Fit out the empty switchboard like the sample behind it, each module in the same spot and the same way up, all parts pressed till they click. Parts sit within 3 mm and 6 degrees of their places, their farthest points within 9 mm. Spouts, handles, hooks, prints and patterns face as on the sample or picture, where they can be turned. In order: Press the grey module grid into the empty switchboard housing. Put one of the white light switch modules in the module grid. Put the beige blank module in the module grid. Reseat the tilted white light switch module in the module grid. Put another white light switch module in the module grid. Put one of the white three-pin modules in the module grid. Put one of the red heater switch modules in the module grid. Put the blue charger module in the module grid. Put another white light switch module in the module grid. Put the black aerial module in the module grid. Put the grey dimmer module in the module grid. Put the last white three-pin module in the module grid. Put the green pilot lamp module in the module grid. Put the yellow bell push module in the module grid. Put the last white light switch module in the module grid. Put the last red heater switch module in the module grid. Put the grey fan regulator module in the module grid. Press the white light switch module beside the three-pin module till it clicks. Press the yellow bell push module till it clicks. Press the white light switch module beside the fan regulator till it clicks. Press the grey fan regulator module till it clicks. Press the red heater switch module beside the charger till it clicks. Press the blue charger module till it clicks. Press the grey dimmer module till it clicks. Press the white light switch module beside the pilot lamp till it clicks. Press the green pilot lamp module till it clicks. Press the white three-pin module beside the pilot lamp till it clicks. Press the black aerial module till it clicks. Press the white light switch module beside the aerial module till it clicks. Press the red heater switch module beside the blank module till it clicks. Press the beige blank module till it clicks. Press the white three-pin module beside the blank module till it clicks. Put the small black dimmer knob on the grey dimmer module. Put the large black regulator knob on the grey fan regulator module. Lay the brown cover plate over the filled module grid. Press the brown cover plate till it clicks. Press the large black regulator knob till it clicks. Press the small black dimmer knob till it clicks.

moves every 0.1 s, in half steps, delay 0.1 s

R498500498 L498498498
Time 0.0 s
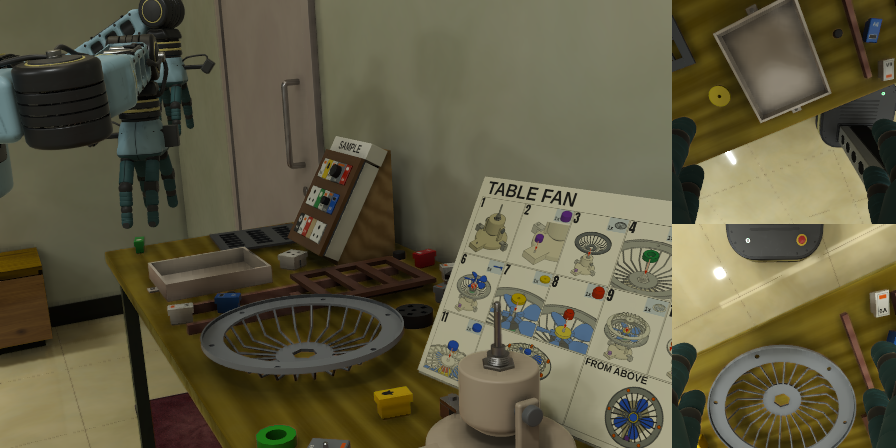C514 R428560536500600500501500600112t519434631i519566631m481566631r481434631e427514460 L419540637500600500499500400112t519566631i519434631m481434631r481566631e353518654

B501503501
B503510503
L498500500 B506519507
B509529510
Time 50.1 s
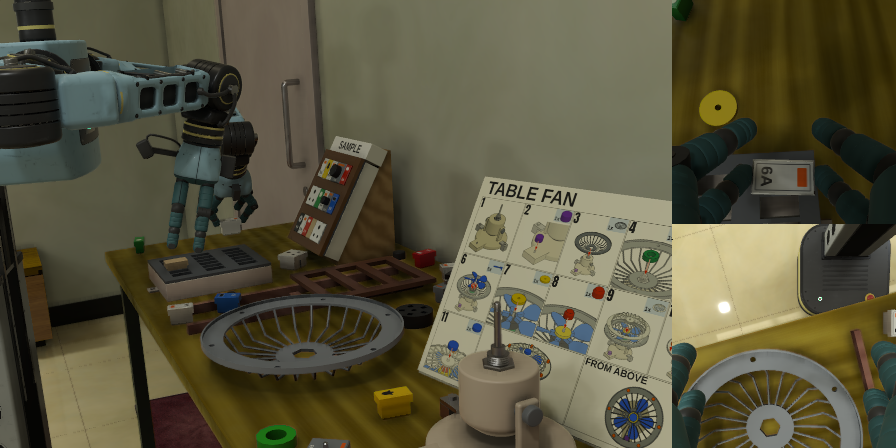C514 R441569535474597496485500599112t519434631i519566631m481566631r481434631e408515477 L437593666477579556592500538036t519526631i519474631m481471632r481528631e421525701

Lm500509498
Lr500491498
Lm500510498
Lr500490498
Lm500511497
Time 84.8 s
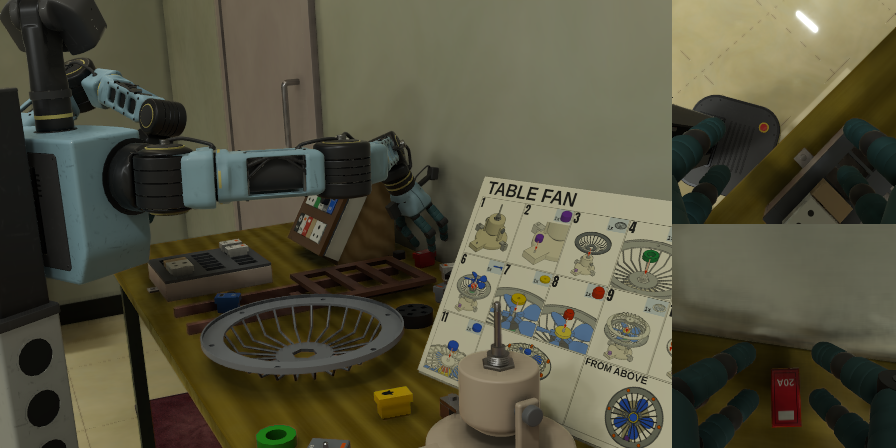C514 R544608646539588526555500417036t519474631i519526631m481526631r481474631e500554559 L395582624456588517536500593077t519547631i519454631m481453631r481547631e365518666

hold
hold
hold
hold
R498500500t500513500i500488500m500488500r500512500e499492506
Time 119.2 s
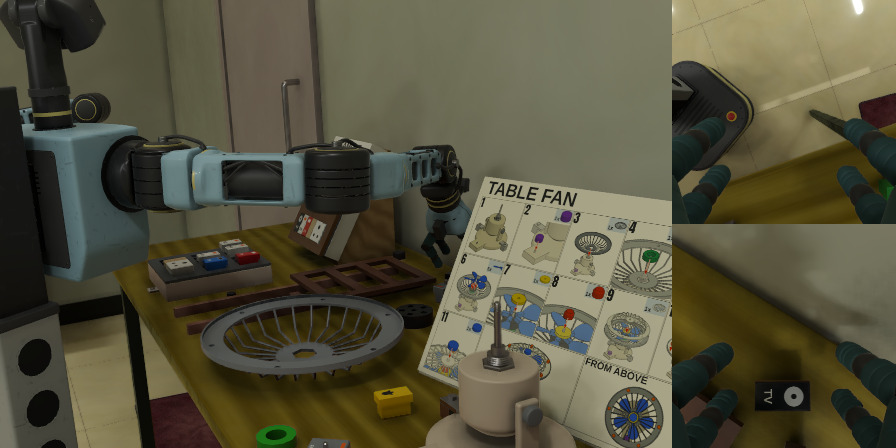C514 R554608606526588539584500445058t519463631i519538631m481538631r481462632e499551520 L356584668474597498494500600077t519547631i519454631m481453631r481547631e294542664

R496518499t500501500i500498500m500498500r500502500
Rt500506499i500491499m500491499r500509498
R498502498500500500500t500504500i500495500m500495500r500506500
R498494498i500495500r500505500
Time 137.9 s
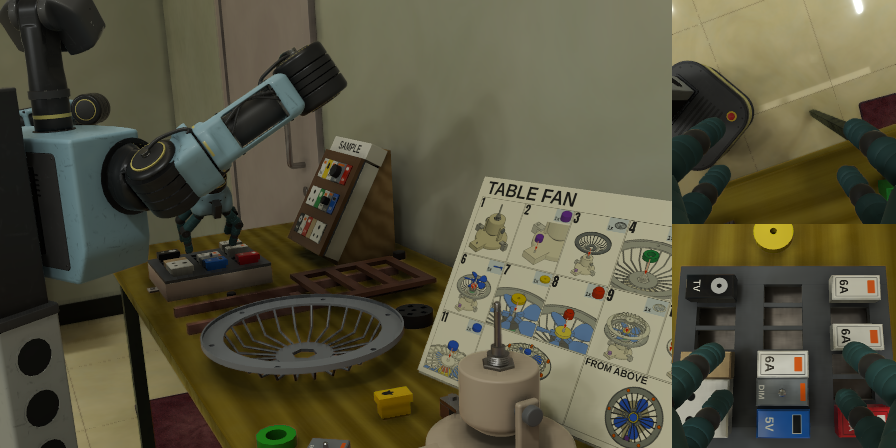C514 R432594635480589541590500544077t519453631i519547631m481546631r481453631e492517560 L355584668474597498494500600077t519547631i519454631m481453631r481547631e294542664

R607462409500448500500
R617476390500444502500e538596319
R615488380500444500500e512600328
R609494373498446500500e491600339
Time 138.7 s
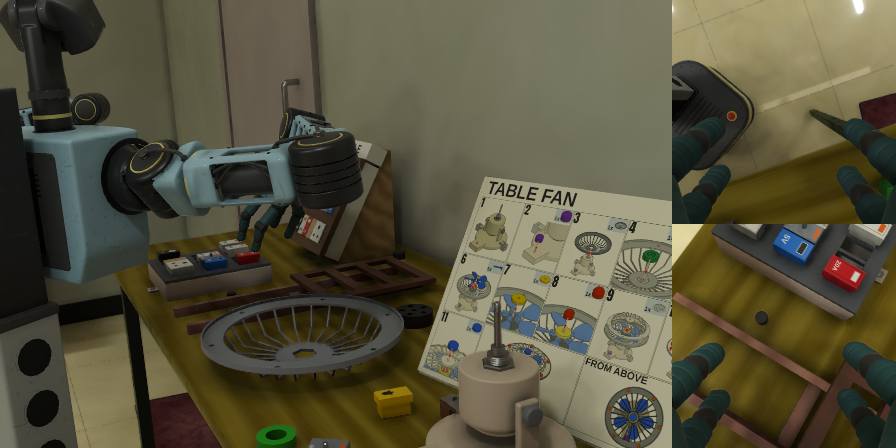C514 R468588597460588526552498586077t519453631i519547631m481546631r481453631e493549507 L356584668474597498493500600077t519547631i519454631m481453631r481547631e294542664

R586504354496458499500e441580428
R580506351496458499500
R574506348496458499500e442548448
R571506346496460499500e442518448
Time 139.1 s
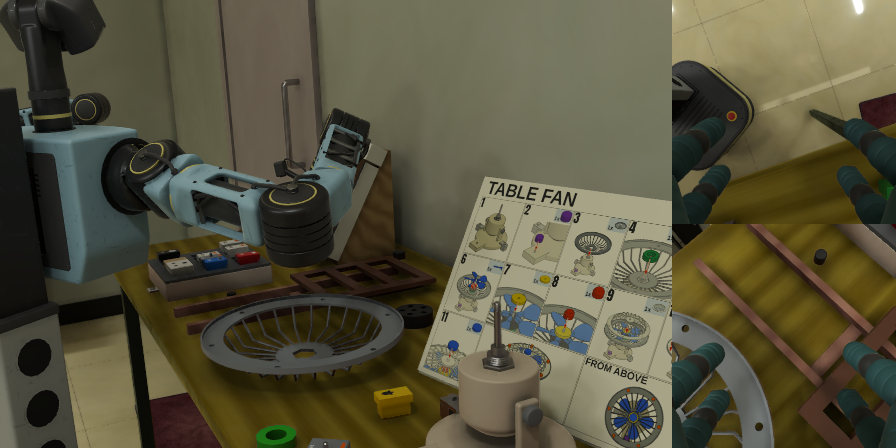C514 R482589573455588516530498595077t519453631i519547631m481546631r481453631e482562495 L356584668474597498494500600077t519547631i519454631m481453631r481547631e294542664

R567506343496462497500e441492446
R563506341496462497500e441470446
R557506340494462497500e442440448
R551506339494464499500e445420455
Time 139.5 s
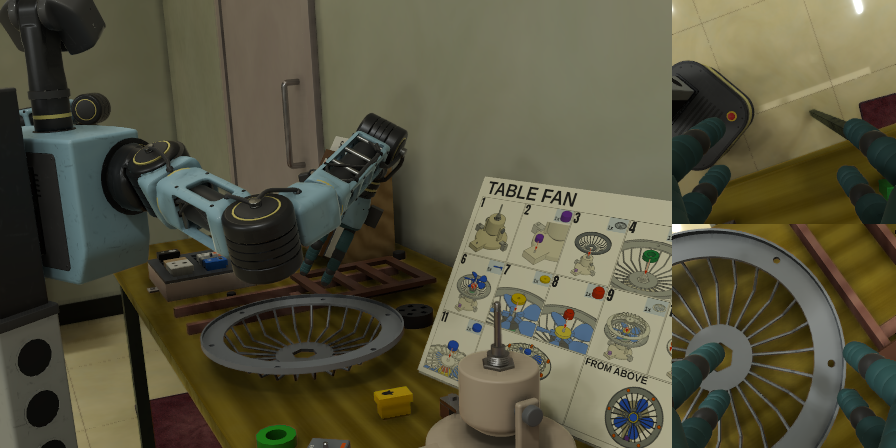C514 R493590547453588506509498600077t519453631i519547631m481546631r481453631e472559486 L356584668474597498494500600077t519547631i519454631m481453631r481547631e294542664

R546506337494464499500e445414460 Le500500500
R542506336496464499500e445410471
R538508334496464497500e446406479
R534508333496464497500e453402490
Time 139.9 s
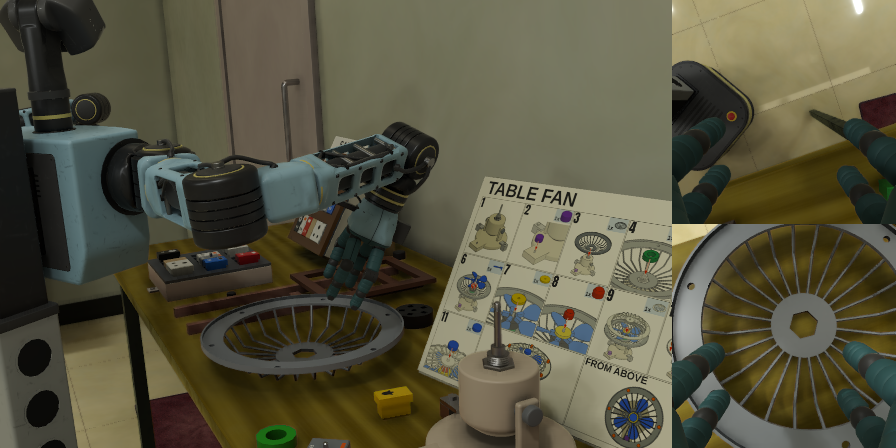C514 R500592521453588497489498599077t519453631i519547631m481546631r481453631e462545480 L356584668474597498494500600077t519547631i519454631m481453631r481547631e295542664

R528508332496464497500e462400501
R522508331496464497500e472400512
R518508331496464497500e478418515
R514508328496464497500e483448510
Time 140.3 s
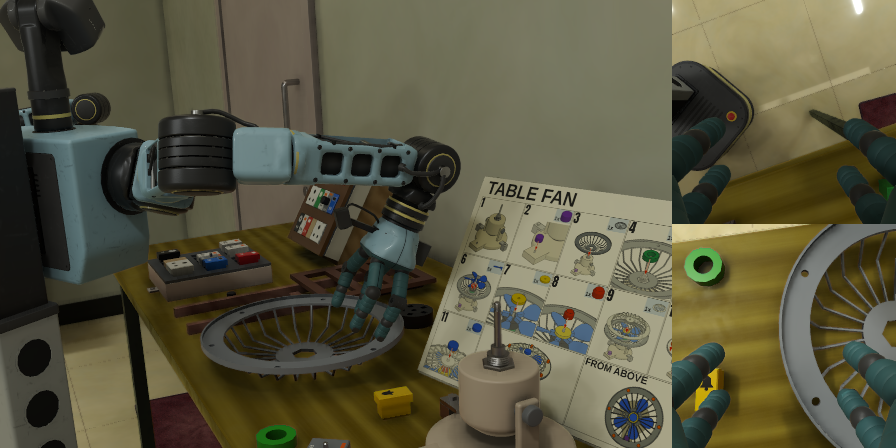C514 R505594493455588488470498595077t519453631i519547631m481546631r481453631e457530481 L356584668474597498494500600077t519547631i519454631m481453631r481547631e294542664

R508510328496464497500
R502512329496466497500
R494514328496466499500
R488516329496464499500
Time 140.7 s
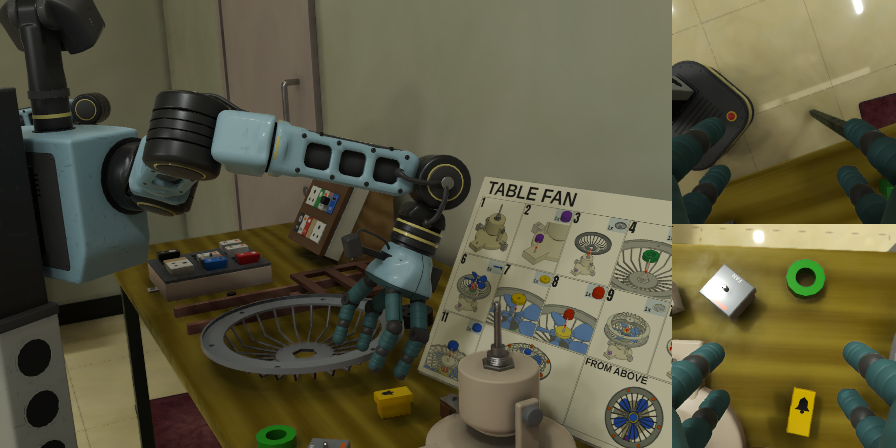C514 R506596465459589480452498588077t519453631i519547631m481546631r481453631e455528481 L356584668474597498494500600077t519547631i519454631m481453631r481547631e294542664

R484520332496464499500
R479522336496464497500
R475526350496466499500
R473528369494470499500
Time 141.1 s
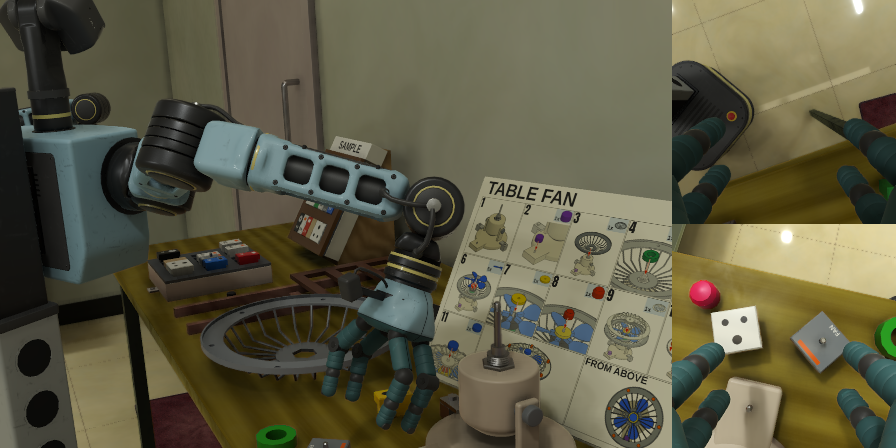C514 R503599438464589472436498577077t519453631i519547631m481546631r481453631e454531479 L356584668474597498494500600077t519547631i519454631m481453631r481547631e294542664

R478532402494478499500
R484534435496484499500
R491526464
hold
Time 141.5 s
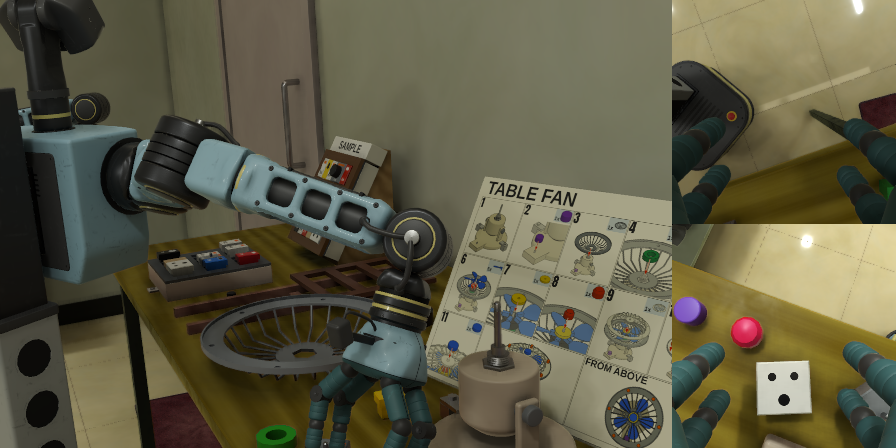C514 R500605425467589468429499570077t519453631i519547631m481546631r481453631e454536478 L356584668474597498494500600077t519547631i519454631m481453631r481547631e294542664

hold
hold
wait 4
R498498502
hold
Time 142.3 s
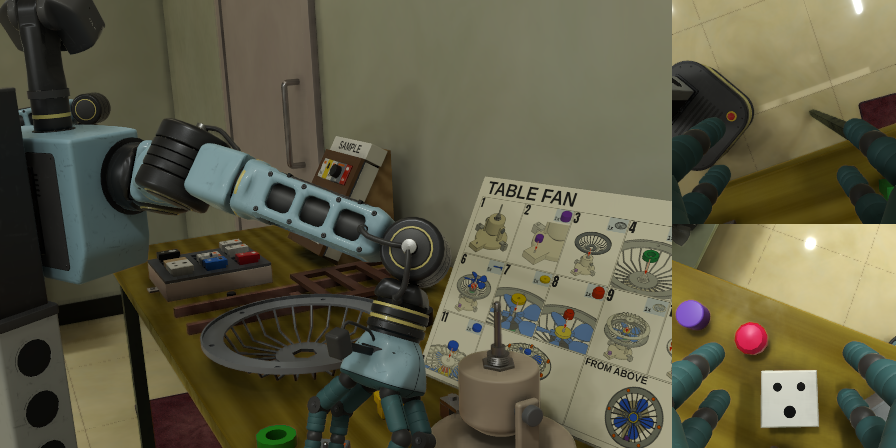C514 R500605425467588467428499569077t519453631i519547631m481546631r481453631e454536478 L356584668474597498494500600077t519547631i519454631m481453631r481547631e294542664

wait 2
R499512504t500511500i500488500m500489500r500511500
R499524508
R499530508t500511500i500488500m500489500r500511500
R497526506t500512500i500488500m500489500r500511500
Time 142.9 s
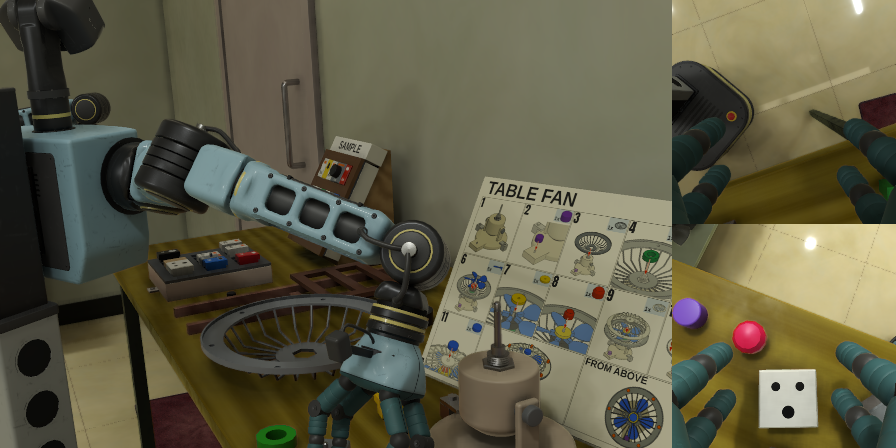C514 R500608425467588467428499570059t519462631i519538631m481538632r481461631e454537478 L356584668474597498494500600077t519547631i519454631m481453631r481547631e294542664

R498516502t500501500i500498500m500498500r500501500
R498508502500498498500t500506499i500491499m500491499r500509499
Rt500504500i500496500m500495500r500505500
R500496502i500496500
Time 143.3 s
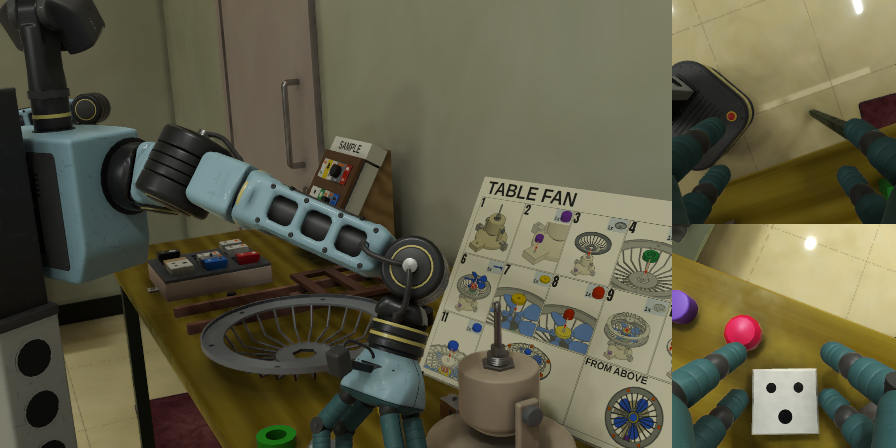C514 R500611426467588466428500569044t519469631i519530631m481531631r481468631e454537478 L356584668474597498494500600077t519547631i519454631m481453631r481547631e294542664

R500474502t500503499i500495499m500494499r500506499
R503450510500502500500t500508498i500486496m500484496r500516496
R510440548500504500500t500499500i500501500m500497499r500504499
R518444591500506500500t500498501i500504501r500504500
